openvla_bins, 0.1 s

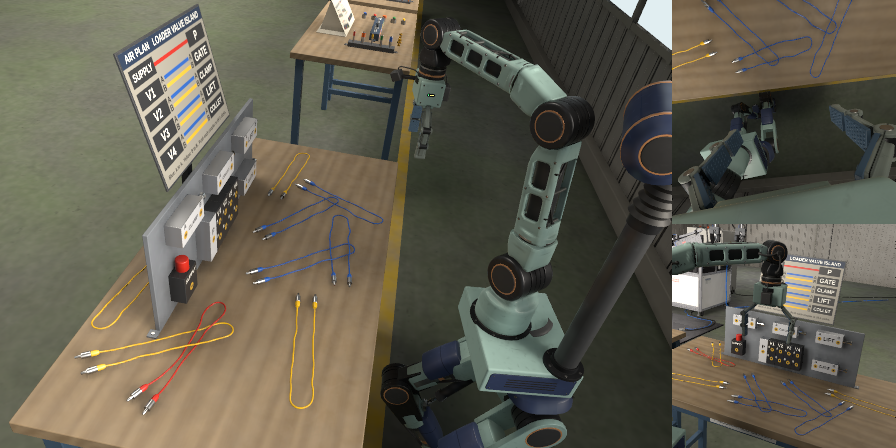R 206 -207 1331, -11 80 59, 1 -59 81, 138. Base. Camera 955, 11 -80 -59

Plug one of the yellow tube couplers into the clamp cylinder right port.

128 128 128 128 128 128 255 143 137 123
